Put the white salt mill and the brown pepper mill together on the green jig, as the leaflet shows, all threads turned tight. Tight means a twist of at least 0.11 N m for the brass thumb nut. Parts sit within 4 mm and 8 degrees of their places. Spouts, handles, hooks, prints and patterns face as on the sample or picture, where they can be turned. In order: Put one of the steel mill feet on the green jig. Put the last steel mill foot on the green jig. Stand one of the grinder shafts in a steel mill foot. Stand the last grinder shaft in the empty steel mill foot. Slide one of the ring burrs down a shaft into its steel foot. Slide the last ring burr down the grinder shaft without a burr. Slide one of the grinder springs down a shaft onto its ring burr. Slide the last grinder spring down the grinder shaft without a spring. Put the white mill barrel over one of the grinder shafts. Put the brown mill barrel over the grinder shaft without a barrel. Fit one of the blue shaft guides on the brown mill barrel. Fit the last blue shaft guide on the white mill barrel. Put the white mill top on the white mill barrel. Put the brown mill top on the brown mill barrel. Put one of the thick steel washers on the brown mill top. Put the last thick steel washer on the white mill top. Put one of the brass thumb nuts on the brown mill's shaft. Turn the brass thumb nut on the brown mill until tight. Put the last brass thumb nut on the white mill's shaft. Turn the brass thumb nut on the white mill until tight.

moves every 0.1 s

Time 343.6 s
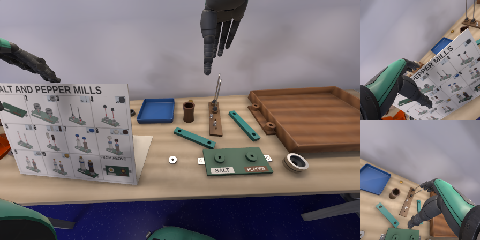C544 R516522325499600500521501598096t515488623i521606624m504606625r487607622l472604602e586498265 L414528306500600500479500402096t515512623i521394624m504394625r487393622l472396602e372537233

hold
R500496499 L500497499
R500489498e499492498 L499490498e501499507
R500481498501500500500e498484496 L499481498501500500500e501493509
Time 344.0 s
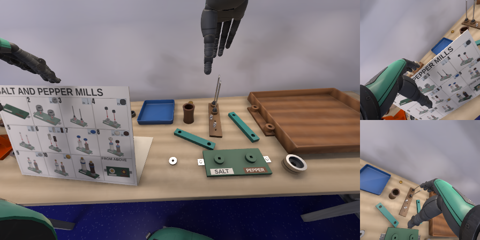C544 R517522325499600500521500598096t515488623i521606624m504606625r487607622l472604602e585500265 L414528307501600500479501402096t515512623i521394624m504394625r487393622l472396602e372540236

R499474498e497476493 L500474498e500483507
R500473498e495477494 L500473497e501480509
R500475499e496479495 L500475499e501481507
R500478501e497478495 L500477501e500480503
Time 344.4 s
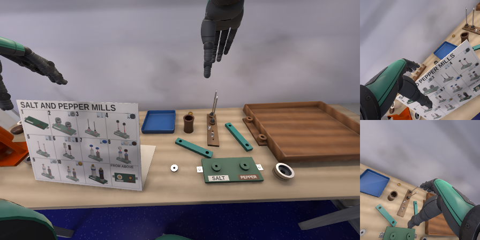C541 R517522330499600500521500598096t515488623i521606624m504606625r487607622l472604602e585502268 L415528311501600501479501402096t515512623i521394624m504394625r487393622l472396602e374544245

R500481501e497478494 L500480501e500480500
R501482500e498481495 L499481500e500482501
R500484500e498484497 L499483500500499500500e501484501
R500482501e497481496 L500481501e501482502
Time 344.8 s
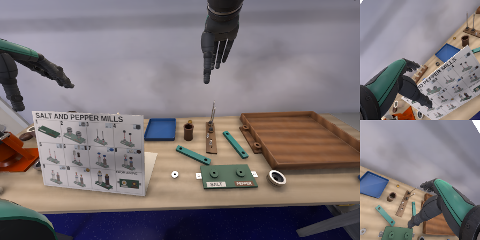C539 R518524333499600500521500598096t515488623i521606624m504606625r487607622l472604602e585502269 L416530315501600501479501402096t515512623i521394624m504394625r487393622l472396602e375544249

R500483502e497481496 L500483501e501484503
R501489501499500500500e499487498 L500489501e502491504
R501496501e500492499 Le503497503
L500499501500500500500
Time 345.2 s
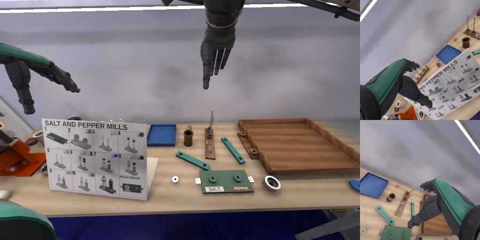C537 R519527337499600499521501598096t515488623i521606624m504606625r487607622l472604602e585504271 L417533318501600500479501402096t515512623i521394624m504394625r487393622l472396602e376548253

hold
R500500500
hold
hold
Li499500500m500508500r500502501
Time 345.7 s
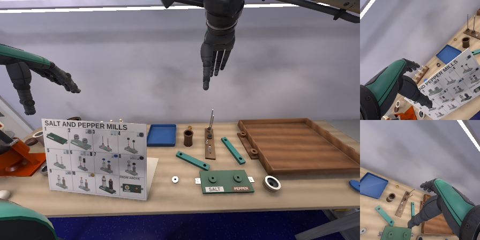C537 R519527337499600499521501598096t515488623i521606624m504606625r487607622l472604602e585504270 L416533318501600500479500402096t515512623i521394624m504394625r487393622l472396602e376548253

Li497500500m500530494r500525500l501510505
Li495500500m501553474r501555484l504540505
Li495500500m502551453r502559458l507562483
Lm502529457r502537446l506551456
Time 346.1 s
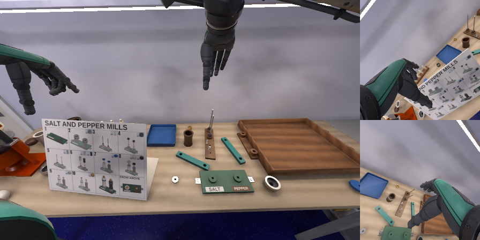C537 R519527337499600499521501598096t515488623i521606624m504606625r487607622l472604602e585504270 L416533318501600500479501402076t515512623i516395624m505448599r488448605l476438606e376548253

Lr502512463l503524456
Ll500502474
Lr500500496l500500494
Ll501500498
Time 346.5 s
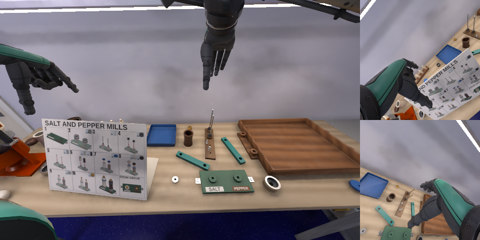C537 R519527337499600499521501598096t515488623i521606624m504606625r487607622l472604602e585504270 L416533318501600500479501402072t515512623i515395624m506456575r490460567l479462562e376548253

Ll501500498
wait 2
Ri499500500m500491500r500498500
Ri497500500m500470494r500475500l501490505
Ri495500500m501447474r501445484l504460505
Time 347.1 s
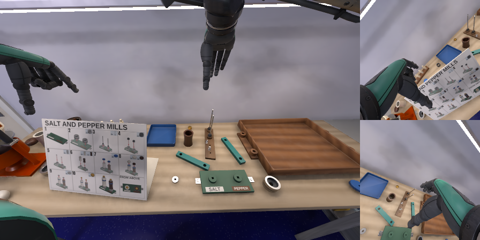C537 R519527337499600499521501598096t515488623i521606624m504600625r487605622l472604602e585504270 L416533318501600500479501402072t515512623i515395624m506456575r490460566l479461560e376548253

Ri495500500m502450453r502441459l507438483
Rm502471457r502463446l506449456
Rr501488463l503476456
Rl500498474
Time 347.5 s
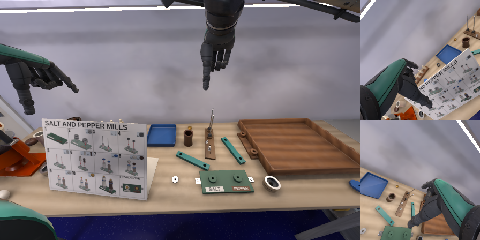C537 R519527337499600499521501598072t515488623i515605624m506544578r489540574l479538576e585504270 L416533318501600500479501402072t515512623i515395624m506456575r490460566l479461560e376548253

Rr501500496l500500494
Rl501500498
Rl501500498
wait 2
R499500499500500501500
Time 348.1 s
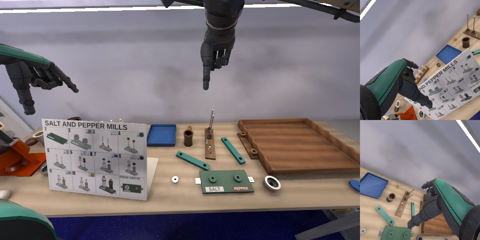C537 R519527337499600499521501598072t515488623i515605624m506544575r491540566l479539560e585504270 L416533318501600500479501402072t515512623i515395624m506456575r490460566l479461560e376548253

R497500499500501504500
R494501498499502507500e503498498
R491501496498502510500e504497497
R487500493497503514500e505497496
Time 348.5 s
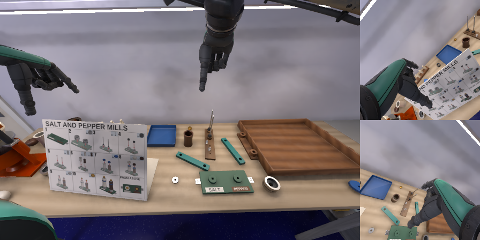C537 R516528336490599498523504597072t515488623i515605624m506544575r491540566l479539560e586504270 L416533319501600500479501402072t515512623i515395624m506456575r490460566l479461560e376549253

R484501492496505519500e508498494
R481499491495507523500e509497493
R479496488493509526500e510498493
R478493486490511529500e511497491
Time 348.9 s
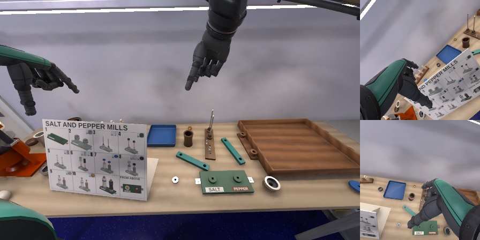C537 R507528332459591493529520594072t515488623i515605624m506544575r491540566l479539560e590503267 L416533319501600500479501402072t515512623i515395624m506456575r490460566l479461560e376549253

R476489484487513532500e512497490
R476484484484515536500e514497488
R477478483480517539500e515497487
R480473484476520541500e515499487
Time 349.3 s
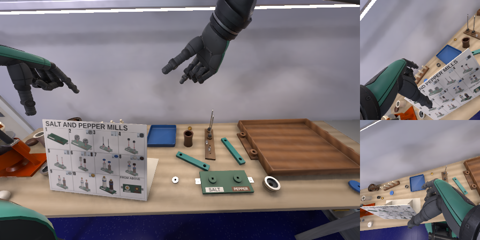C537 R497521326422562490530551581072t515488623i515605624m506544575r491540566l479539560e595502262 L416533319501600500479501402072t515512623i515395624m506456575r490460566l479461560e376549253

R484467487471522543500e516499485
R490461490467523545500e516498483
R497457495462524546500e517499482
R506456500458525548500e517500481
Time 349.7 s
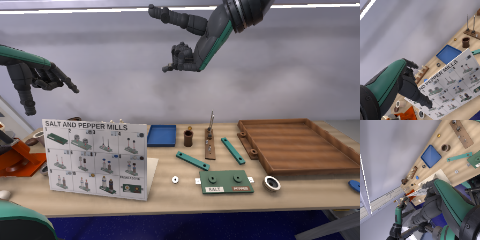C537 R490501321401494511498594534072t515488623i515605624m506544575r491540566l479539560e602501255 L416533319501600500479501402072t515512623i515395624m506456575r490460566l479461560e376548253

R515457506454525550500e517501480
R525460512450524552500e517503480
R534466516448523553500e517503479
R543474520447522555500e516503478
